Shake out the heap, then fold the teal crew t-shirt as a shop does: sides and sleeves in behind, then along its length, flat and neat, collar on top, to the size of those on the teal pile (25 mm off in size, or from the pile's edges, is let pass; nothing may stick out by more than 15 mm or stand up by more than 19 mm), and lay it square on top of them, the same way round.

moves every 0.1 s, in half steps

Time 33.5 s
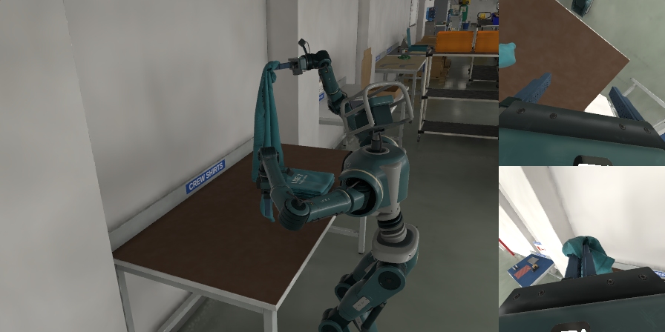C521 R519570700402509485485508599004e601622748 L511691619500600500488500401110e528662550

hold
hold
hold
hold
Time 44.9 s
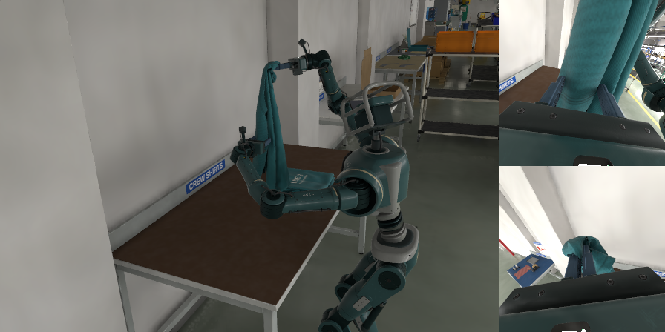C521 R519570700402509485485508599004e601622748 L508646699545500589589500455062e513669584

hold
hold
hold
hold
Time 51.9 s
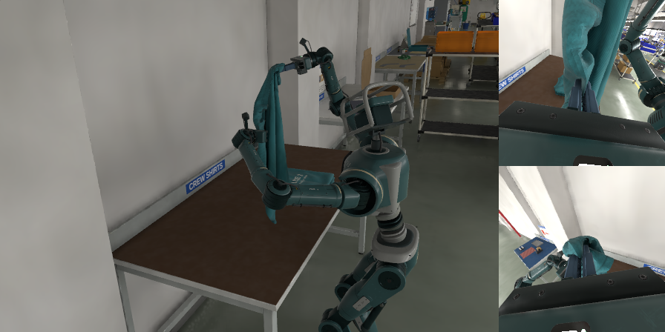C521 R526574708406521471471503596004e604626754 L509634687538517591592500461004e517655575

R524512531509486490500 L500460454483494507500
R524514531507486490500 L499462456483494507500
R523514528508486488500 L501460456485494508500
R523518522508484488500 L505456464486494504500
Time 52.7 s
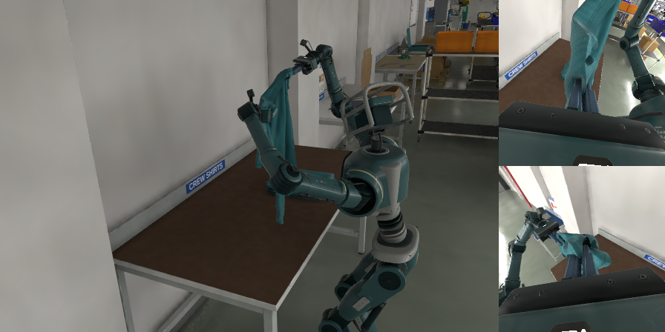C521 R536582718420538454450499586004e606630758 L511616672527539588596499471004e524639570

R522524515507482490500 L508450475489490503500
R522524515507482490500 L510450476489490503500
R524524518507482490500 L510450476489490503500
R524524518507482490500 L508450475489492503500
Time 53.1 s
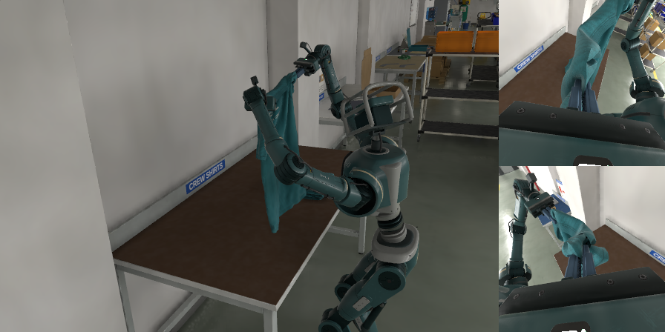C521 R541587722430546446438498579004e607631759 L512605667520547586597499477004e528631571

R522524515506482489500 L508450475489492503500
R522524515506482489500 L510450476489492503500
R522522515507484490500 L510454476491492503500
R515514511506490494500 L507470485495494503500
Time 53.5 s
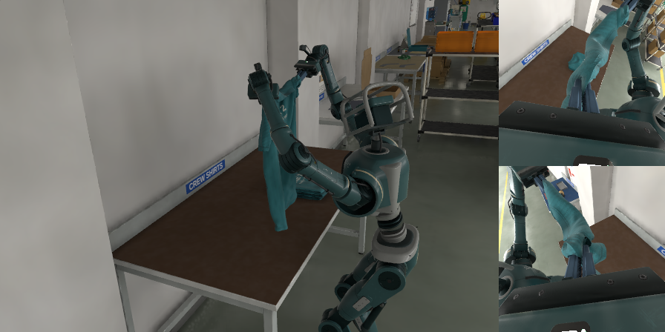C521 R546592725441554440429500570004e607632760 L514595661514554583599500483004e532623575

hold
hold
L498500499500500500500
hold
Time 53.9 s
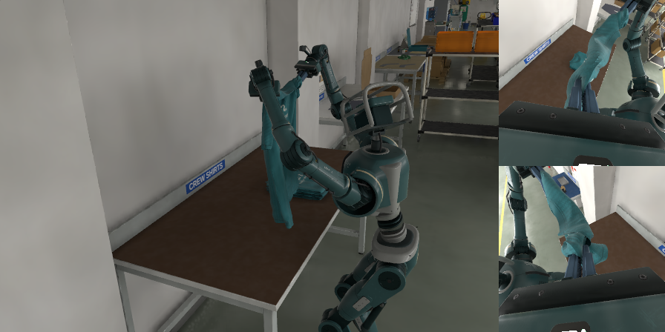C521 R546593726443555440428500569004e607632760 L514593661513555583599500484004e533622576

hold
hold
L500500500
hold
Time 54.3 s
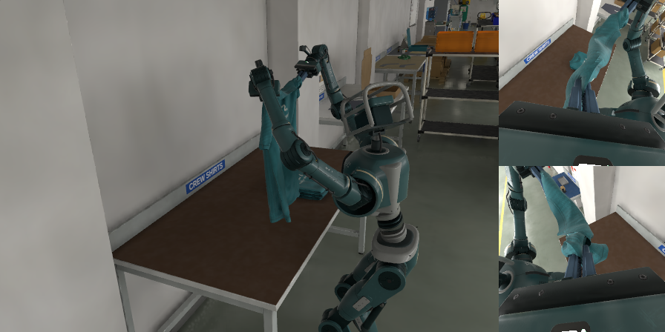C521 R546593726443555440428500569004e607632760 L514593661513555582599500484004e533622576

hold
hold
hold
hold
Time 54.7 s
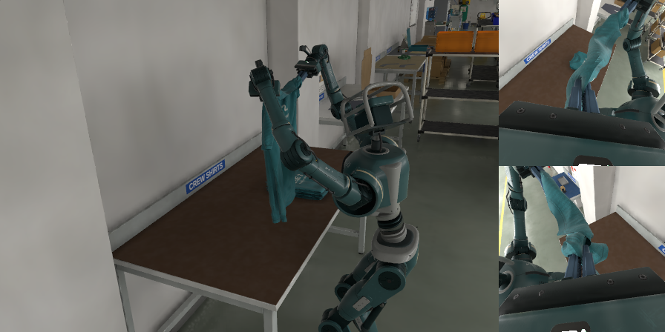C521 R546593726443555440428500569004e607632760 L514593661513555583599500484004e533622576

hold
hold
hold
hold
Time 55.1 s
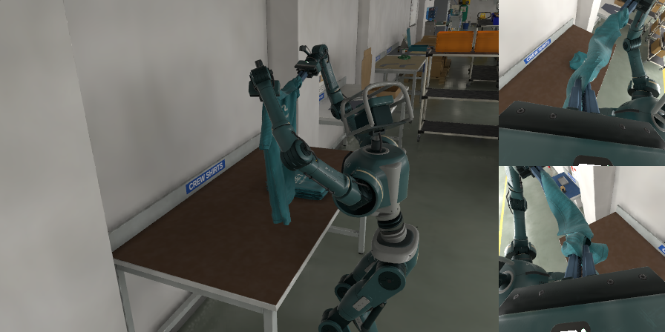C521 R546593726443555440428500569004e607632760 L514593661513555583599500484004e533622576

hold
hold
hold
hold
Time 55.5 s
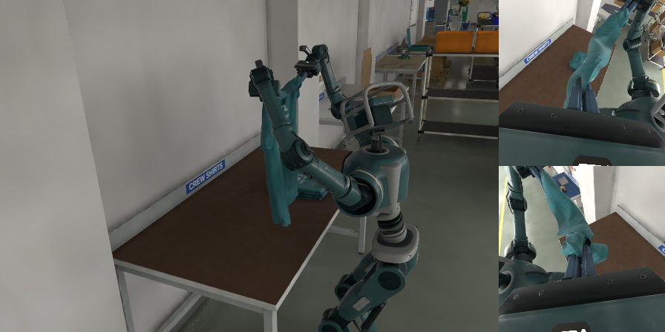C521 R546593726443555440428500569004e607632760 L514593661513555583599500484004e533622576

hold
hold
hold
hold
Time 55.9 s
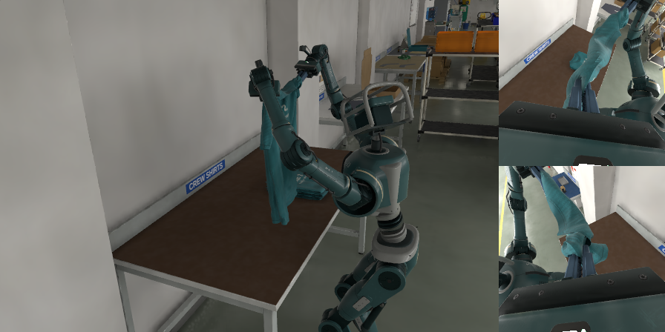C521 R546593726443555440428500569004e607632760 L514593661513555583599500484004e533622576

hold
hold
hold
hold
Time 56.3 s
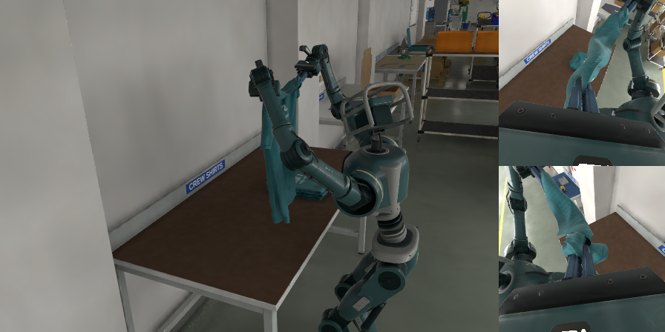C521 R546593726443555440428500569004e607632760 L514593661513555583599500484004e533622576

hold
hold
hold
hold
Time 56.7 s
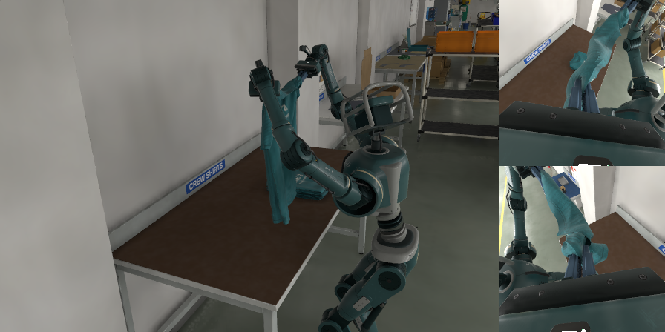C521 R546593726443555440428500569004e607632760 L514593661513555583599500484004e533622576

hold
R493522487494496505500 L508484509504500499500
R487542475489494509500 L514470517509500499500
R486552472486494512500 L517464524511500499500
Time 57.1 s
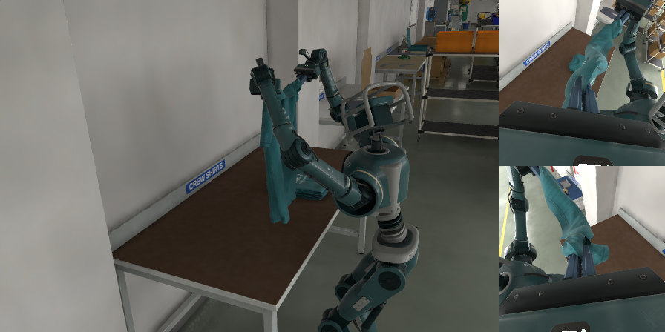C521 R545598723442551436426500567004e606638763 L516590662514552584599500484004e533621577

R486552471486494512500 L517464524511502499500
R486552471486494512500 L517462520511502497500
R486550471486494512500 L517462520511500497500
R486550471486494512500 L516464522511500497500
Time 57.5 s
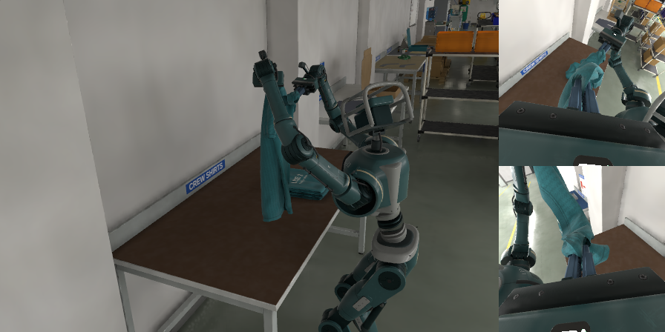C521 R542609717440539430424500565004e607653769 L519582667515546588599500483004e534618581

R486548471486494510500 L518466522511500499500e508484513
R484544465486494510500 L513472519511500499500e508486507
R481538460486494510500 L512480516509502499500
R478536457486496510500 L508484515507502498500
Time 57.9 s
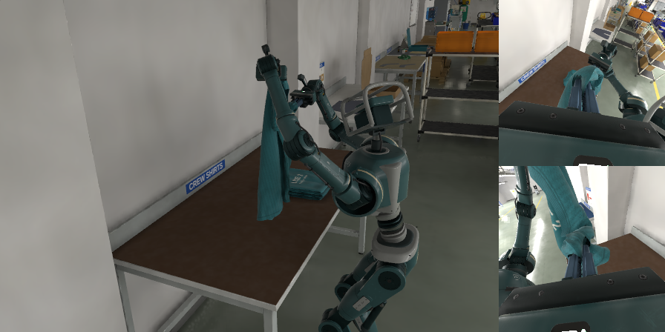C521 R539618709441526424421500562004e607666771 L523577671516539590598500482004e536616583

R478536457486496510500e499544497 L507484517506500500500
R480536458486496510500 L509484518506500500500
R480536458486496510500 L509486518506500500500
R480536458486494510500 L507486517507500498500
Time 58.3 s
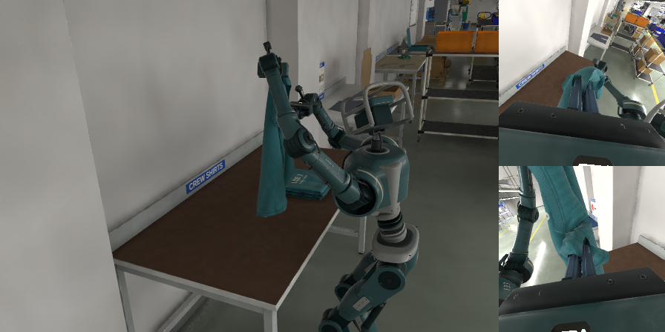C521 R534626700441514420420500560004e606676771 L524573675517536592598500482004e536615586

R480534458486496510500 L507486517507500498500
R480534458487496508500 L507484517507502498500
R481532460487496508500 L510484516506502500500
R488522477492498506500 L505490510504500499500
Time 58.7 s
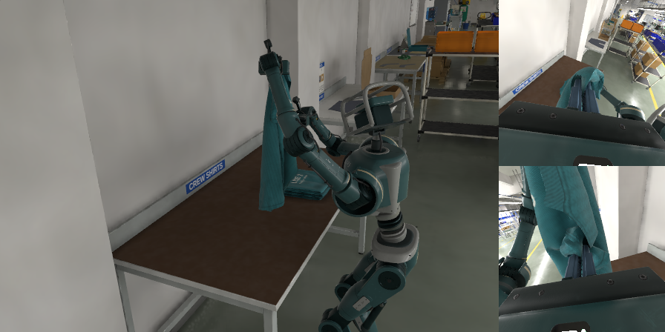C521 R530632692443503418418500557004e603685768 L526571678518532593598500481004e536614588

hold
hold
R500498500
hold
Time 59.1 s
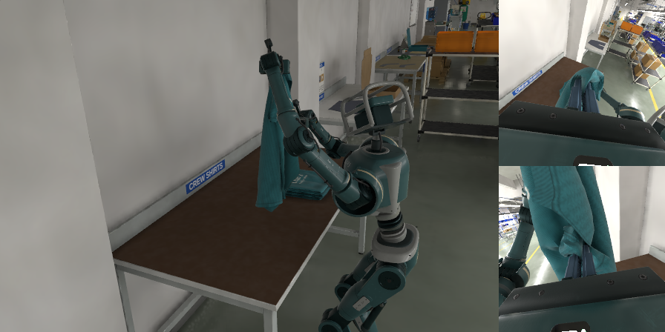C521 R529634690443500418418500557004e603687768 L526570679518530594598500481004e536614588

hold
hold
hold
hold
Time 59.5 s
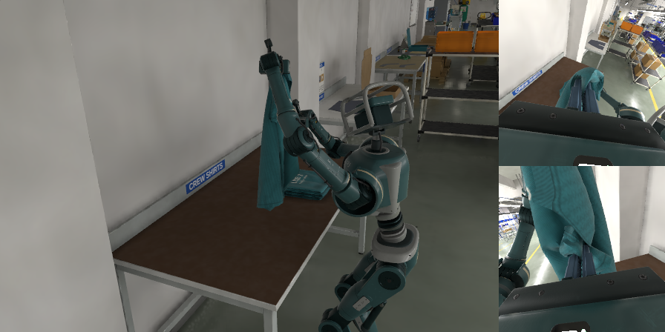C521 R529634690443500418418500557004e603686768 L526570679518530594598500481004e536614588

R500502500500500500540
R500502500500500500540
R500500500500500500540
R500500500500500500540
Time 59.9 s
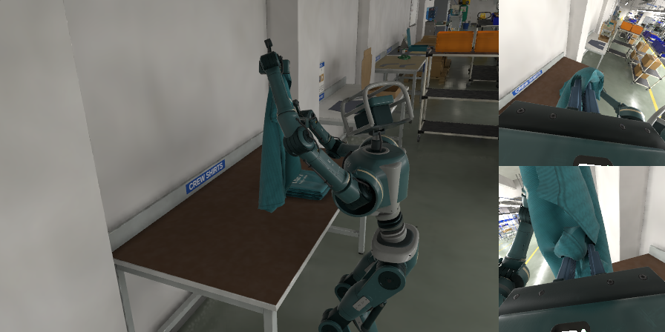C521 R529634690443500418418500557027e603687768 L526570679518530594598500481004e536614588

R500500500500500500533
hold
hold
hold
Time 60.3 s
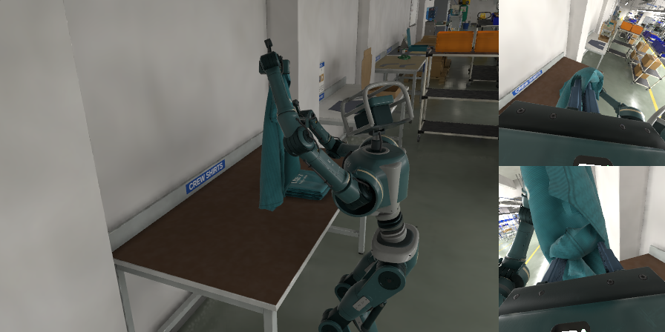C521 R529634690443500418418500557060e603687768 L526570679518530594598500481004e536614588

R501500503
R512512516
R523526534
R530534545 L500500500
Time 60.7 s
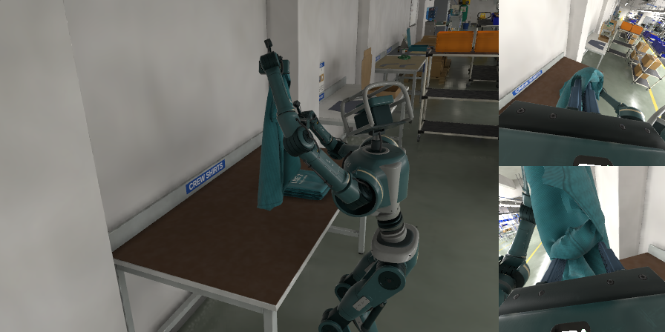C521 R532637694443500418418500557060e607689769 L526570679518530594598500481004e536614588

R529534547
R528534544500498500500
R529532543
R530532545
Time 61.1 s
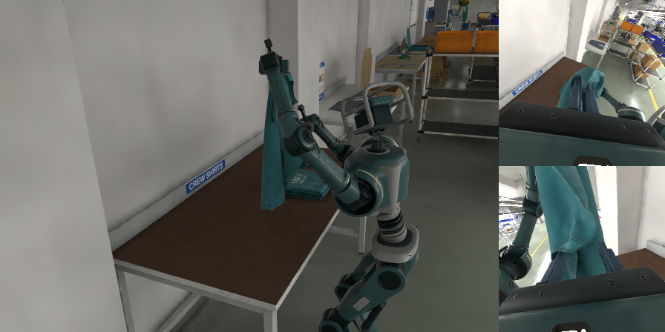C521 R538644704443500418418500557060e618696771 L526570679518530594598500481004e536614588

R530532545
R528534544
R528534544
R528534544
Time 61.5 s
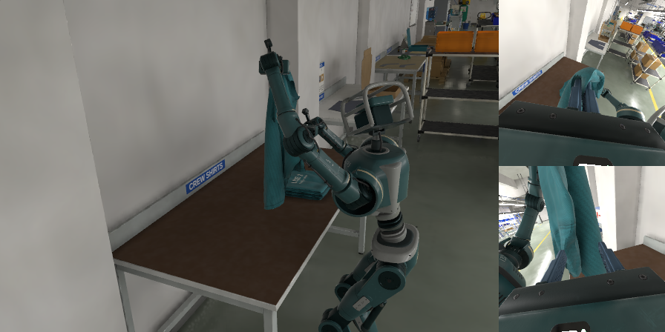C521 R544651714443500418418500557060e630701772 L526570679518530594598500481004e536614588

R528532544
R528532544
R527532542
R518520529
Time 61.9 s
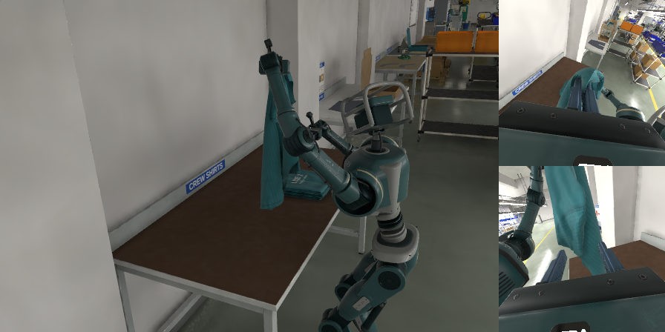C521 R550657722443500418418500557060e640705770 L526570679518530594598500481004e536614588

hold
R500500500
hold
hold
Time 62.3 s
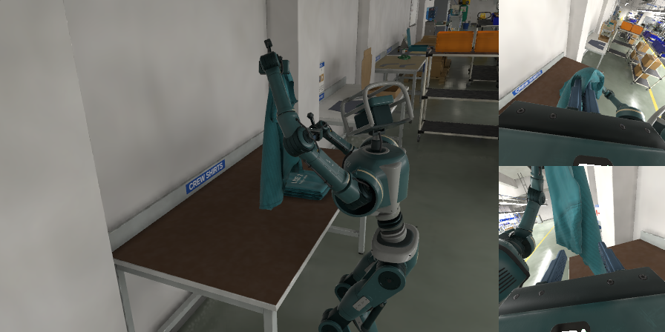C521 R551659725443500418418500557060e641705770 L526570679518530594598500481004e536614588

hold
R500500500
hold
hold
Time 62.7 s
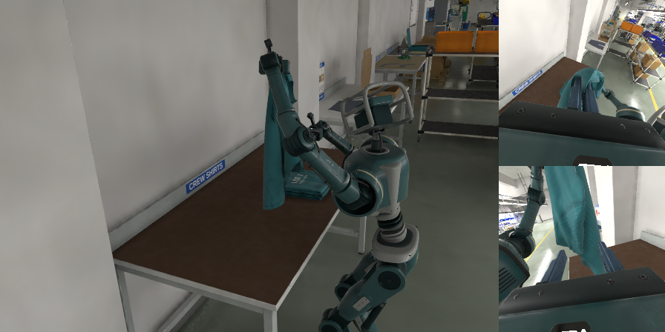C521 R551659725443500418418500557060e641705770 L526570679518530594598500481004e536614588

hold
hold
hold
hold
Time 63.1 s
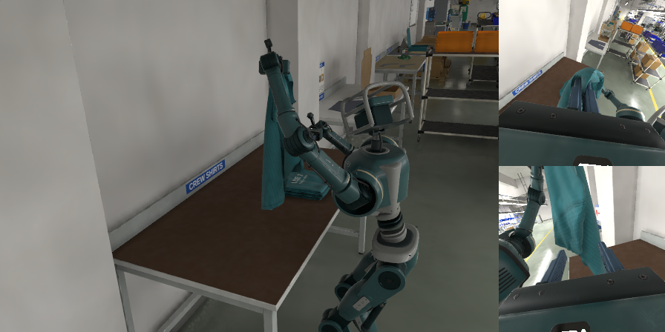C521 R551659725443500418418500557060e641705770 L526570679518530594598500481004e536614588

hold
hold
hold
hold
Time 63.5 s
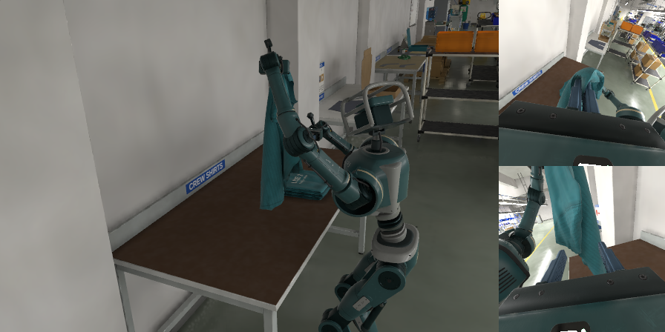C521 R551659725443500418418500557060e641705770 L526570679518530594598500481004e536614588

hold
hold
hold
hold
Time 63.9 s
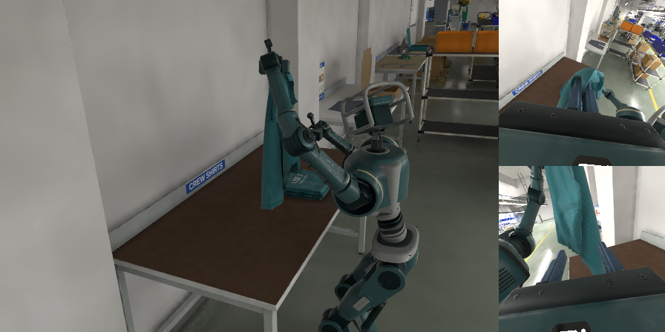C521 R551659725443500418418500557060e641705770 L526570679518530594598500481004e536614588

hold
hold
hold
hold
